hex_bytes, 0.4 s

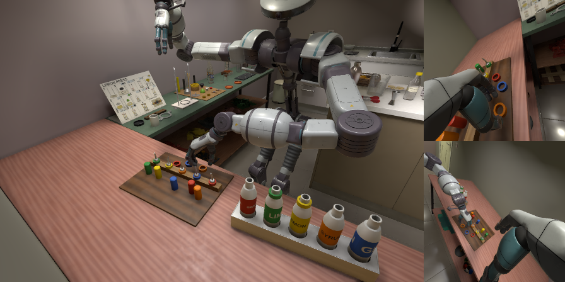R -228 160 1161, 0 100 0, -11 0 -99, 119, tips 21 -14 152, 30 130 154, 6 130 155. L -69 619 829, 0 100 0, 100 0 -8, 49, tips 21 -23 153, 33 -93 155, 9 -93 154. Base. Camera 677, -2 52 85, 100 4 0

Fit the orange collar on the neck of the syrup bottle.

8008008008008008000008008008008008008008008008008048018B5800800800968800800800800800800800800800800800800
